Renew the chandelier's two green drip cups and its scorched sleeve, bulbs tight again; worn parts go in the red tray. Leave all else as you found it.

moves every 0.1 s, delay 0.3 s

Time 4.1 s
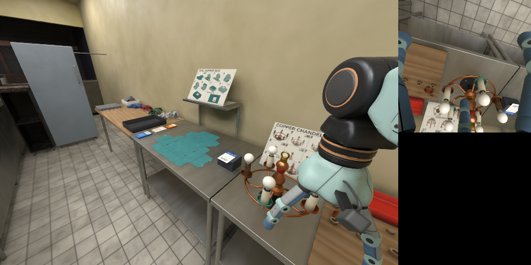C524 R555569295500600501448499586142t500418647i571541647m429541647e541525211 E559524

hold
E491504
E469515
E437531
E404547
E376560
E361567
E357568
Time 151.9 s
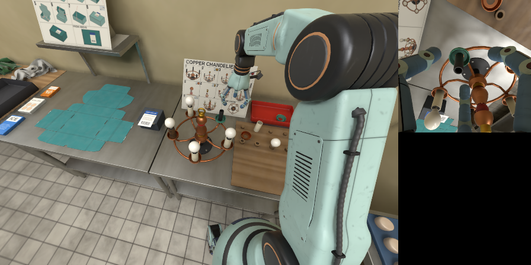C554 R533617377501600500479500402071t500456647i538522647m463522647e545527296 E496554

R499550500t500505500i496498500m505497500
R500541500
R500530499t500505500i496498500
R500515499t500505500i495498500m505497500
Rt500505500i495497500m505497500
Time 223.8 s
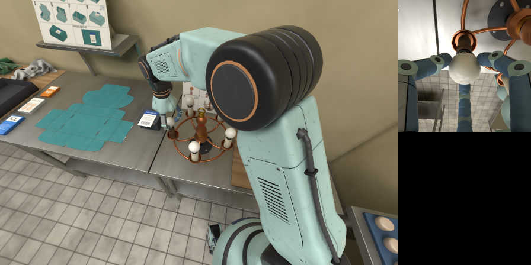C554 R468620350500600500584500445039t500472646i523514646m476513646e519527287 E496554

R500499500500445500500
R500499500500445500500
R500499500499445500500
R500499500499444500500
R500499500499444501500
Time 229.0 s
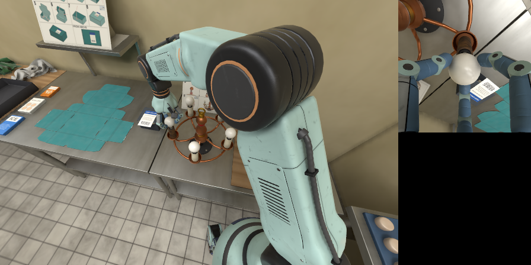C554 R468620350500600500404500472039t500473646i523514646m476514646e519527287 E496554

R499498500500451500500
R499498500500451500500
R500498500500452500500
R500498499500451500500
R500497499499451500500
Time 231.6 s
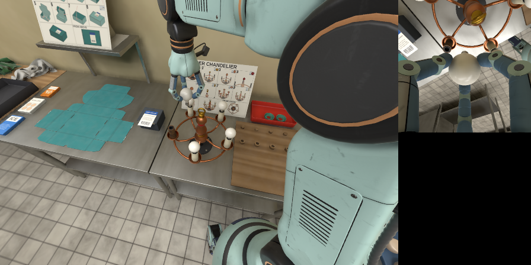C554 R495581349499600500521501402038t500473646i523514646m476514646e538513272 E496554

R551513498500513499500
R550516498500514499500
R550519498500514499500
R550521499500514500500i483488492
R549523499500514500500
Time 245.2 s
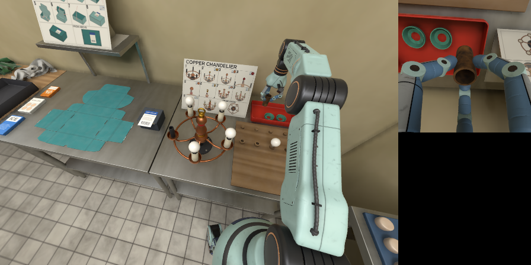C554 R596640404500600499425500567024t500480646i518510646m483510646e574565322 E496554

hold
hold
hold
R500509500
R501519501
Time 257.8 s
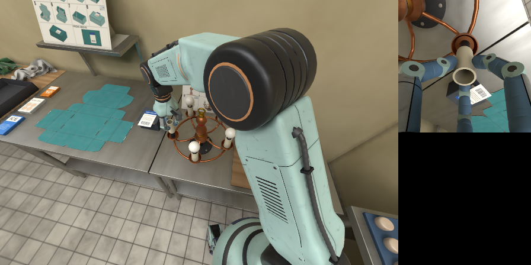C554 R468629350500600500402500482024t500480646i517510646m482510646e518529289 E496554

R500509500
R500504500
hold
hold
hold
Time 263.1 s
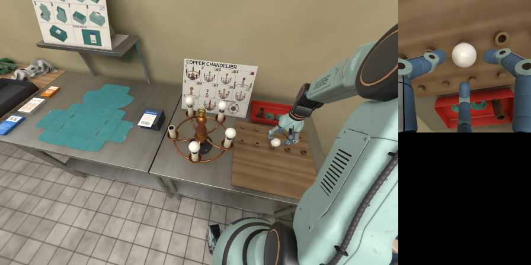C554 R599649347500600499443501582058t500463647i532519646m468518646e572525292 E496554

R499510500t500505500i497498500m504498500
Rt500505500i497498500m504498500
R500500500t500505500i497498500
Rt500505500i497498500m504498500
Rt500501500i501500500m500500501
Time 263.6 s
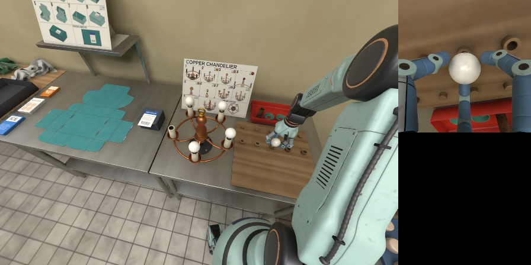C554 R599657347500600499443501582044t500471647i527516646m473515646e574529296 E496554

Rt500506498i493496498m507496498
Rt500511495i486491494m515491494
Rt500515493i480488491m520488490
hold
Ri482490492
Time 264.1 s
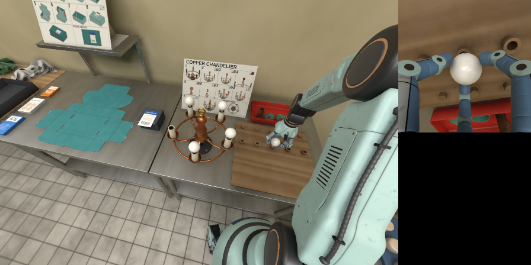C554 R599657347500600500443501582041t500474647i525515646m475515647e574529296 E496554

R500499500m518489492
R500492500t500513495
R500484500
R500479500500499500500
R498477500500497500500
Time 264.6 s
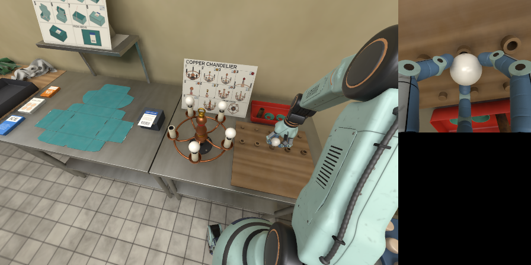C554 R599656347500600500443501582038t500475646i525514646m476514646e574528295 E496554

R490470500500490500500
R481463500500483501500
R473460501500479501500
R467461501500476500500
R463463501499475500500
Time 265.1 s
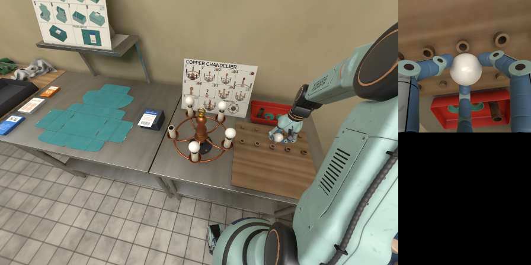C554 R596643347500600500435500576038t500475646i525514646m476514646e568521287 E496554

R462464501499474500500
R461465502499474501500
R460467502500474501500
R459469502500473501500
R457469501500472501500
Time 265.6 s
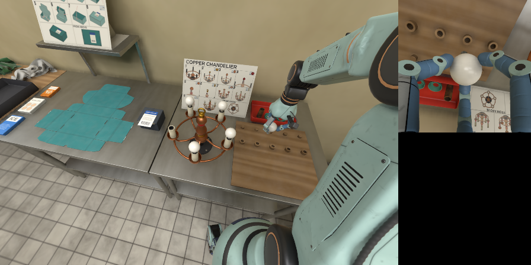C554 R575620348501600500406501534038t500475646i525514646m476514646e558513275 E496554

R457471501499473501500i481491492
R457472502499473501500
R456473502500472501500
R455473502500472501500
R454475501499472501500
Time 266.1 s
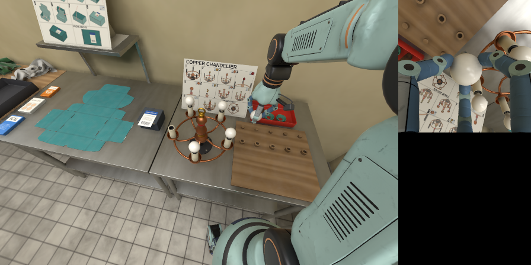C554 R552603348501600500401500483038t500475646i524515646m476514646e552510267 E496554

R453476502499472501500
R453478502500472501500
R452480502500472501500
R451482501500472501500
R450484502500472501500
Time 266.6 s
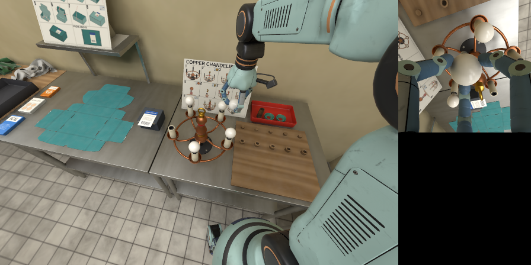C554 R526590349500600500424500435038t500475646i524515646m476514646e547510267 E496554

R449487502500472501500
R448491501499472500500
R447497501500472500500
R448503502500473501500
R450512502500474501500
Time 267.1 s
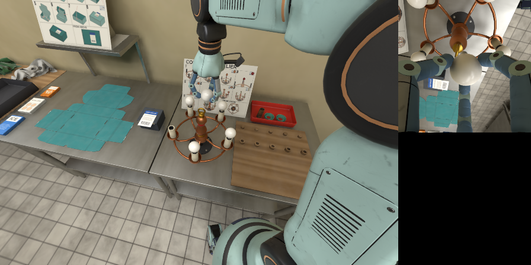C554 R499582350501600500467500406038t500475646i524515646m476514646e538513273 E496554

R454521502500476501500
R462532501500477501500
R470542501500478501500m519490491
R480547500500480501500
R488548500500483501500
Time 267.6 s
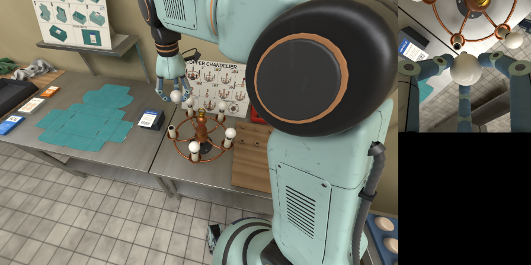C554 R474590351501600500514500401038t500475646i524515646m476514646e525521281 E496554

R495540500500488501500
R499529500500492501500
R501515499
R501505500
hold
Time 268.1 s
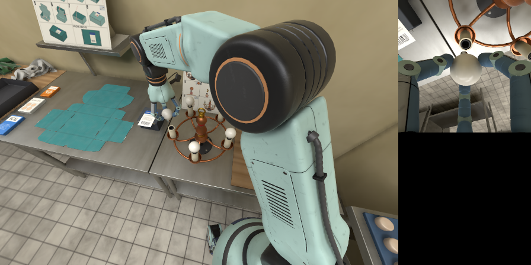C554 R467611351500600500540500408038t500475646i524515646m476514646e519526286 E496554

R500500500
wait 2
R501503500
R503508500500499500500
R503510499
R502509499
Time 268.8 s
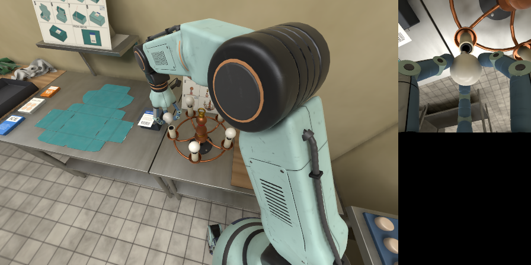C554 R467614351500600500542500409038t500475646i524515646m476514646e520526286 E496554

R501507500
R499506501
R498505501
R499505501
hold
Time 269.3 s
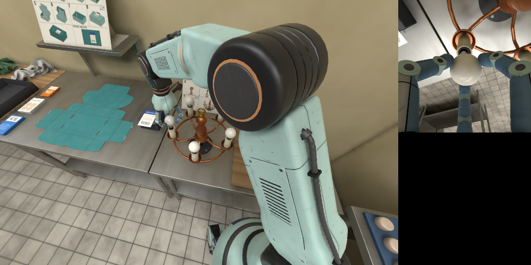C554 R468618351500600500543500409038t500475646i524515646m476514646e519527287 E496554

R499501500
hold
R500500500
hold
hold
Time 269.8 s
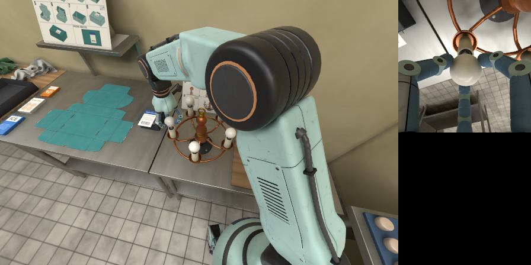C554 R468620351500600500543500409038t500475646i524514646m476514646e519527287 E496554

R500500500500523500500
R500500500501546500500
R500500500501554500500
R499500500501555500500
R499500500500555500500
R499500500500556500500
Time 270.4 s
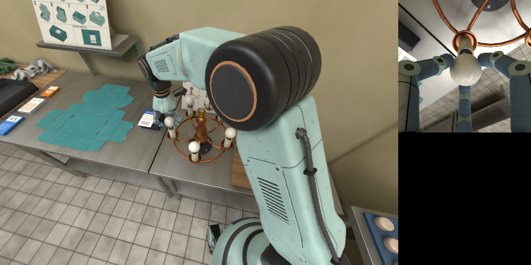C554 R468620351500600500480500402038t500474646i524514646m476514646e519527287 E496554

R499500501501555500500
R499500501501555500500
R499500501501555500500
R499500501501554500500
R498500501501554500500
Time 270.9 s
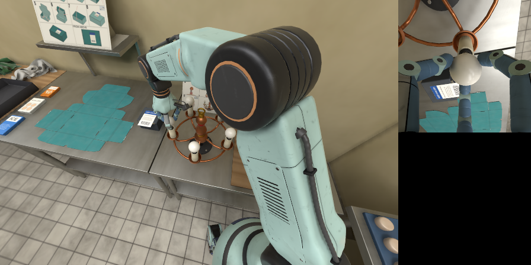C554 R468620351500600500409500458038t500474646i525514646m477514646e519527288 E496554

R498500501500555500500
R499500501500556500500
R499500502501555500500
R499500502501554500500i480494492m517491492
R499500502501556500500
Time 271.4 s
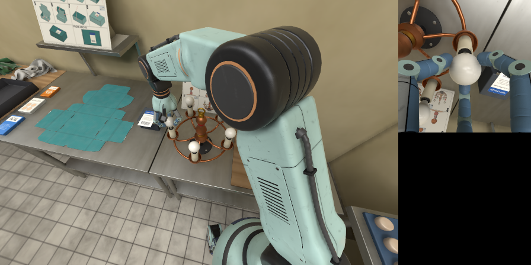C554 R468620350500600499424500565038t500473646i525513646m477513646e519527288 E496554

R499500502501555500500
R499500502500555500500
R499500502500555500500
R500500502500556499500i483493493m519492492
R500500502501556499500
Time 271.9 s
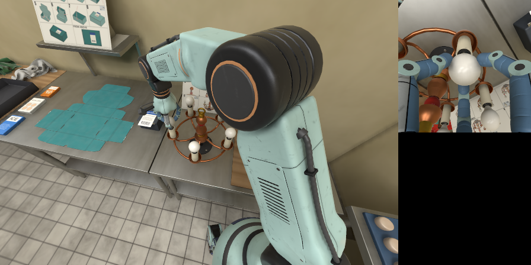C554 R468620351499600500506500600038t500473646i523514645m475512646e519527288 E496554

R500500502501555500500
R500500502501555500500
R500500502500556500500
R500500501500556500500
R500500501500555500500i484491493m521492491
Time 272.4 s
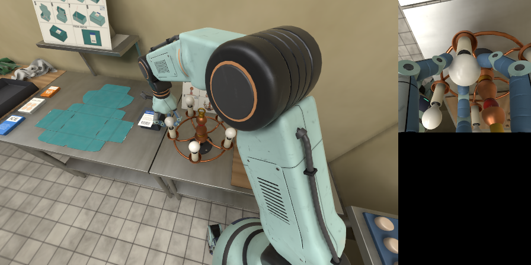C554 R468620351500600500593500537038t500474646i523514645m475513646e519527288 E496554

R501500501500555499500
R501500501500552499500t500510496i488493495m516494494
R500499500500533499500t500503499i495498499m505497499
R501498499500506500500t500499500i500501500m499500500
R501499499500478500500t500497500i502502500m497501500
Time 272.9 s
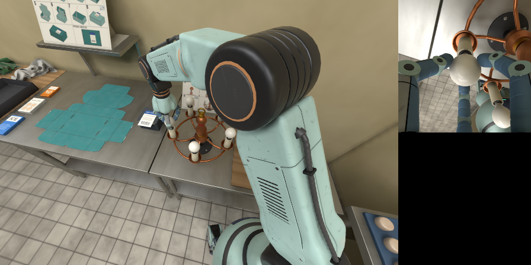C554 R468620351500600500582500443039t500474646i524514645m475514646e519528288 E496554

R500499499500457500500t500497500m497502500
R500499499500447500500
R500500499500445501500i501501500m499500500
R500500500499444500500t500498500i500500499
R500500500499445500500i501500500m500501500
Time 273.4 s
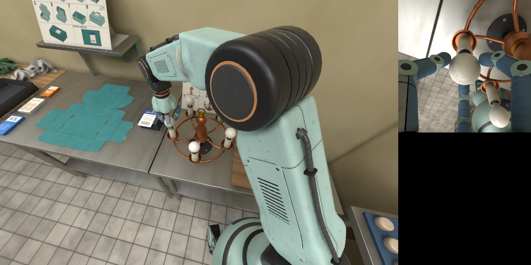C554 R468620350500600500600500500046t500470646i526516646m472515646e519527287 E496554

R500500500499444500500t500498500
R500500500500444500500i502500501
R500500500500446501500t500499500
R500500500499446501500
R500500500499445500500
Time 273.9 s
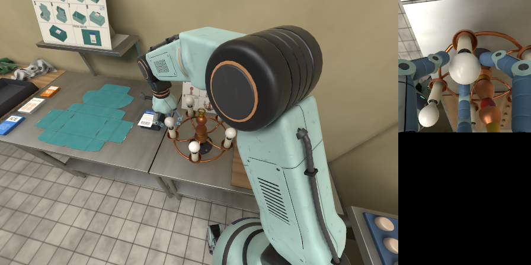C554 R468620350500600500550500586048t500468647i527516646m472516646e519527287 E496554

R500500500500444500500
R500500500500445500500
R500500500500445500500
R500500500499445500500
R500500500499446500500
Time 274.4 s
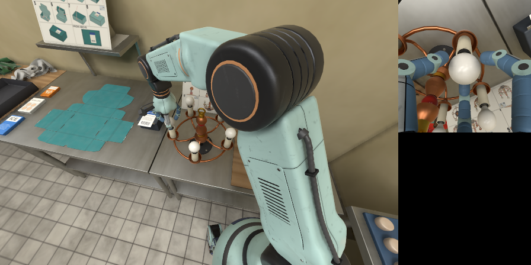C554 R468620350500600500451500587049t500467647i528516646m472516646e519527287 E496554

R500501500500446500500
R500500500500445500500
R500500500500444500500
R500500500499445500500
R500500500499445500500
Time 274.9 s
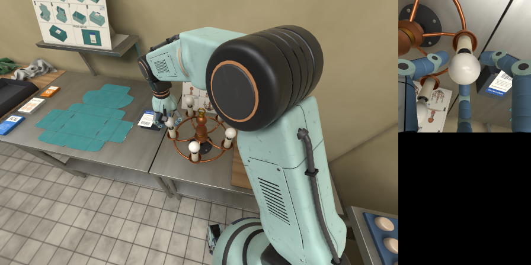C554 R468620350500600500400500504049t500467647i528516646m472516646e519527287 E496554

R500500500500446500500
R500500500500446500500
R500500500500445500500
R500500500500444500500
R500500500499445500500
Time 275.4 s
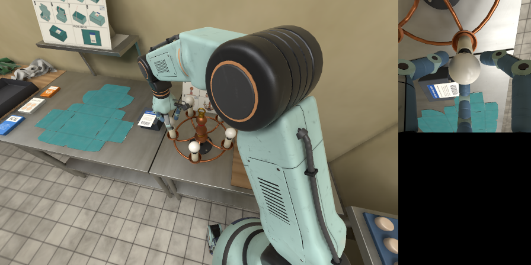C554 R468620350500600500445500416049t500467647i528516646m472516646e519527287 E496554

R500500500499445500500
R500500500500449501500t500505500i497498500m504498500
R500500500500468501500
R500500500500488500500t500505500i497498500m504498500
Rt500501500i497498500m504498500
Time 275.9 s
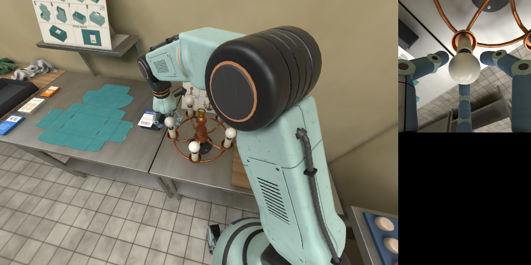C554 R468620350500600500538500408045t500470647i527515646m473515646e519527287 E496554

Rt500501500i499500500m501499500
Rt500507497i492495497m508495497
Rt500513495i485491493m515492493
R500500500500504500500t500516494i481489492m519489491
R500499500500523500500
R500499500500544500500i482490492
R500499500500554500500
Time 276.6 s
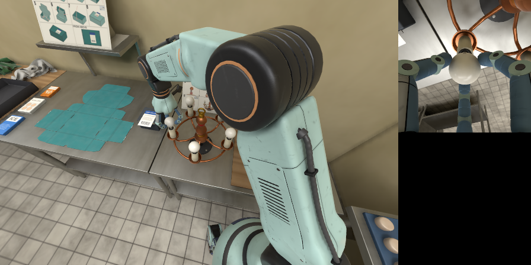C554 R468620350500600500541500409039t500473646i524514646m477514646e519527287 E496554

R500499500501555500500
R500499500501556500500
R500499499500554500500
R500499499500555500500
R500499500500555500500
